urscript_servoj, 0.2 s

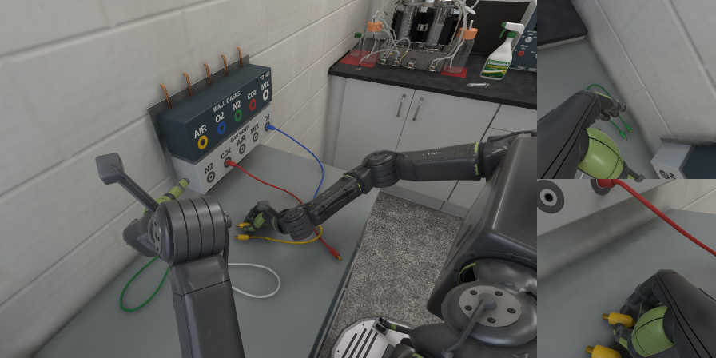R joints 63 -4 -90 70 7 -79 152, 591 121 11, 54 47 -70, 65 -76 0, 2, tips 17 35 122, 17 61 124, 6 44 69, -10 40 61, -21 40 55. L joints 59 70 -24 111 -111 82 -49, 532 360 342, 69 -62 -37, -37 -74 56, 96, tips 15 12 123, 21 -106 124, 4 -106 125, -13 -107 122, -28 -104 102. Torso joints 418. Base. Camera 158 481 694, 51 -55 -66, -76 -65 -4
servoj([1.1003, -0.0705, -1.5775, 1.2251, 0.1236, -1.3769, 2.6455]) # right
rq_move(249) # right
set_thumb([0.017, 0.035, 0.122]) # right
set_index([0.017, 0.061, 0.124]) # right
set_middle([0.006, 0.044, 0.069]) # right
set_ring([-0.010, 0.040, 0.061]) # right
set_little([-0.021, 0.040, 0.055]) # right
servoj([1.0269, 1.2246, -0.4121, 1.9299, -1.9421, 1.4331, -0.8506]) # left
rq_move(0) # left
set_thumb([0.015, 0.012, 0.123]) # left
set_index([0.021, -0.106, 0.124]) # left
set_middle([0.004, -0.106, 0.125]) # left
set_ring([-0.013, -0.107, 0.122]) # left
set_little([-0.028, -0.104, 0.102]) # left
set_torso([0.418])
set_base([0.000, 0.000, 0.0000])

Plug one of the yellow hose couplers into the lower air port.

servoj([1.0969, -0.0739, -1.5799, 1.2170, 0.1253, -1.3738, 2.6453]) # right
rq_move(255) # right
set_thumb([0.016, 0.045, 0.119]) # right
set_index([0.017, 0.050, 0.121]) # right
set_middle([0.006, 0.044, 0.066]) # right
set_ring([-0.010, 0.040, 0.058]) # right
set_little([-0.021, 0.040, 0.053]) # right
servoj([1.0272, 1.2236, -0.4128, 1.9277, -1.9427, 1.4329, -0.8519]) # left
set_base([0.000, 0.000, -0.0001])
